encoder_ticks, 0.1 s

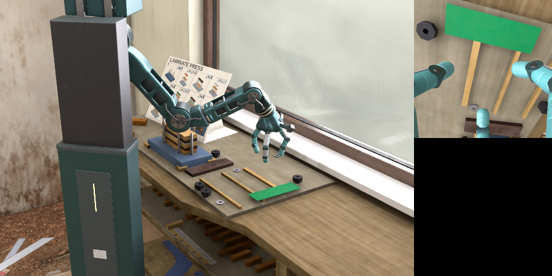R joints 80 31 87 11 -80 164, 191 -507 149, -1 2 -100, -46 89 2, 82, tips 0 -49 152, 43 25 152, -43 25 152. Torso joints 709. Base. Camera -1611 -698 926, 91 21 -37, 22 -97 0
2956,2404,3033,2172,1134,3918,82,0,-49,152,43,25,152,-43,25,152,709,0,0,2048

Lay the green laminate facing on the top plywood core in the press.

2998,2425,2926,2145,1231,3945,83,0,-50,152,43,25,152,-43,25,152,709,0,0,2048
